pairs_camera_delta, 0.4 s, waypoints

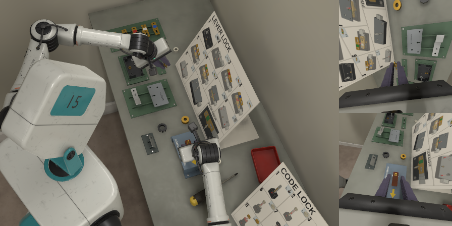R 73 115 1665, -16 -3 99, 95 -27 15, 36. L -18 -185 1782, 31 15 94, -85 49 20, 12. Base. Camera 1546, -1 -53 -85

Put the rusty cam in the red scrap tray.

R: position x=+1 y=+0 z=+0 rotation rx=+0.3 ry=+0.0 rz=-0.5 grip=-36 | L: position x=-14 y=-39 z=+24 rotation rx=+4.5 ry=+3.8 rz=+2.7 grip=-12 | base forward=-1 left=+0 turn_left=+0.0
